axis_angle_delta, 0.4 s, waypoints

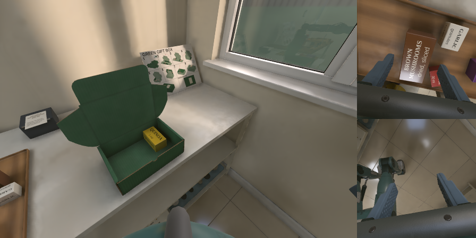R 235 -395 198, -1 0 -100, 0 -100 0, 70. L 321 618 98, 0 0 -100, -75 -66 0, 77. Base. Head 0 39. Camera 115 -1 478, 78 0 -63, 0 -100 0

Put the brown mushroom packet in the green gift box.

right position: 0.0 0.1 0.0; gripper: 7.1
left position: -0.7 0.7 -5.7; rotation: 0.13 0.13 -0.98 0.2; gripper: 7.4
base: 0.0 0.0 0.0
head: -1.0 -0.1
